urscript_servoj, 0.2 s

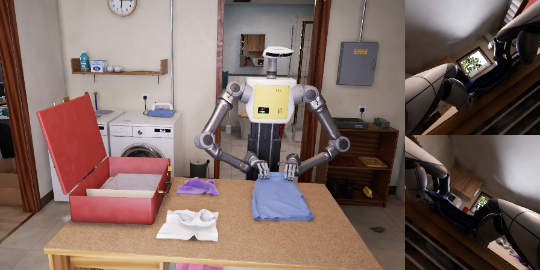R joints 37 33 -113 105 -64 -95 120, 428 -40 12, 76 19 -62, 60 15 79, 0, tips 19 49 130, 25 63 135, 7 63 135, -11 58 132. L joints 4 39 -71 105 -86 -58 114, 427 81 11, 76 -19 -62, -60 15 -79, 0, tips 19 -50 130, 25 -65 136, 5 -62 136, -11 -57 131. Torso joints 764. Base. Camera 2144 -264 729, -96 -8 -27, -9 100 1
servoj([0.6422, 0.5812, -1.9695, 1.8250, -1.1099, -1.6523, 2.0927]) # right
rq_move(255) # right
set_thumb([0.019, 0.049, 0.130]) # right
set_index([0.025, 0.063, 0.135]) # right
set_middle([0.007, 0.063, 0.135]) # right
set_ring([-0.011, 0.058, 0.132]) # right
servoj([0.0617, 0.6779, -1.2391, 1.8332, -1.5082, -1.0113, 1.9876]) # left
rq_move(255) # left
set_thumb([0.019, -0.050, 0.130]) # left
set_index([0.025, -0.065, 0.136]) # left
set_middle([0.005, -0.062, 0.136]) # left
set_ring([-0.011, -0.057, 0.131]) # left
set_torso([0.764])
set_base([0.000, 0.000, 0.0000])

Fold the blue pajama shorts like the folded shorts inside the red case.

servoj([0.6487, 0.5769, -1.9809, 1.8203, -1.1035, -1.6613, 2.1018]) # right
set_thumb([0.022, 0.076, 0.115]) # right
set_index([0.021, 0.039, 0.124]) # right
set_middle([0.006, 0.050, 0.129]) # right
set_ring([-0.011, 0.056, 0.131]) # right
servoj([0.0602, 0.6758, -1.2386, 1.8276, -1.5117, -1.0107, 1.9926]) # left
set_thumb([0.022, -0.078, 0.113]) # left
set_index([0.021, -0.039, 0.124]) # left
set_middle([0.005, -0.050, 0.129]) # left
set_torso([0.775])
